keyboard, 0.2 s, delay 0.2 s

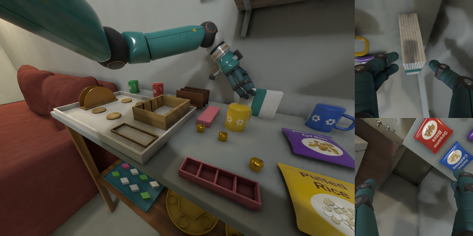R 425 -28 -48, 0 100 -1, -12 1 99, 126, tips 0 -75 146, 12 74 147, -12 74 147. L 252 105 411, 66 70 -27, 52 -17 83, 52, tips 0 35 145, 12 -34 147, -12 -34 147. Base. Head 44 28. Camera 193, 0 47 88, 100 0 0

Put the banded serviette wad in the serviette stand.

L> w1 x2 thumb 0 -2 0 index 0 3 -1 middle 0 3 0
